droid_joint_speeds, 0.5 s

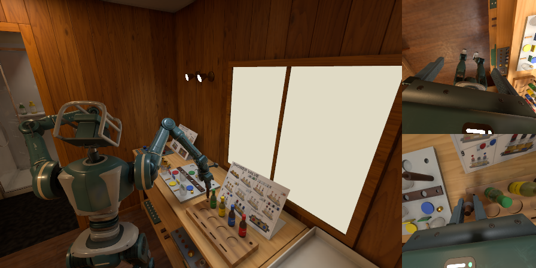R joints 125 16 110 123 -88 -43 -75, 197 -576 160, 11 -23 -97, -91 -42 -1, 21. L joints 136 30 -104 94 -50 98 -118, 400 116 435, 0 0 -100, 0 -100 0, 110. Torso joints 468. Base. Camera -795 -366 893, 93 -15 -34, -16 -99 0

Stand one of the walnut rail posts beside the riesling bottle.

[-0.01, 0.05, 0.02, 0.05, 0.10, 0.01, -0.14, 1.00, 0.00, 0.00, 0.00, 0.00, 0.00, 0.00, 0.00, 0.00, 0.000, 0.000, 0.000, 0.000]
